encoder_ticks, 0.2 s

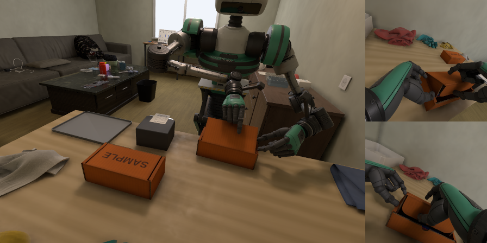R joints 85 18 -100 113 7 -87 108, 496 87 102, 45 18 -88, 89 -5 45, 29, tips 16 16 125, 15 77 125, 6 44 74, -10 40 66, -21 39 60. L joints 14 36 -4 103 85 -55 17, 518 168 76, -5 -84 -53, -100 7 -2, 27, tips 16 -18 125, 15 -76 125, 6 -44 74, -10 -40 66, -21 -39 59. Torso joints 214. Base. Camera 1093 17 412, -86 -19 -46, -26 96 8
3013,2251,912,3331,2129,1063,3281,29,16,16,125,15,77,125,6,44,74,-10,40,66,-21,39,60,2206,2462,2001,3218,3010,1427,2238,27,16,-18,125,15,-76,125,6,-44,74,-10,-40,66,-21,-39,59,214,0,0,2048

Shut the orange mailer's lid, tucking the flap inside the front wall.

3004,2259,954,3305,2223,1102,3243,26,14,20,125,15,77,125,6,44,74,-10,40,66,-21,39,60,2206,2457,1988,3205,2995,1430,2237,24,3,-22,123,10,-76,125,6,-44,74,-10,-40,66,-21,-39,59,213,0,0,2048
